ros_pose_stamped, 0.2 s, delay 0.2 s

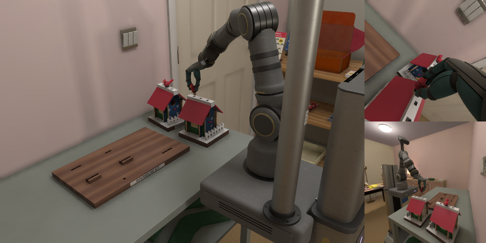R 486 -169 221, 0 0 -100, 100 -3 0, 13, tips 11 28 106, 19 53 107, 3 54 108. Base. Camera -310 777 688, 60 -66 -45, -75 -66 -3
pose: {position: {x: 0.4863, y: -0.1693, z: 0.2211}, orientation: {x: -0.717, y: -0.697, z: 0.000, w: 0.002}}
gripper: {position: 0.0129}
thumb: {thumb_x: 0.0106, thumb_y: 0.0278, thumb_z: 0.1057}
index: {index_x: 0.0187, index_y: 0.0527, index_z: 0.1074}
middle: {middle_x: 0.0028, middle_y: 0.0539, middle_z: 0.1075}
base: {forward: 0.0000, left: 0.0000, turn_left: 0.000}

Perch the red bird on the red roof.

pose: {position: {x: 0.4802, y: -0.2032, z: 0.2133}, orientation: {x: -0.717, y: -0.697, z: 0.002, w: 0.002}}
gripper: {position: 0.0002}
thumb: {thumb_x: 0.0104, thumb_y: 0.0380, thumb_z: 0.1028}
index: {index_x: 0.0182, index_y: 0.0481, index_z: 0.1063}
middle: {middle_x: 0.0036, middle_y: 0.0482, middle_z: 0.1057}
base: {forward: -0.0001, left: -0.0001, turn_left: 0.000}
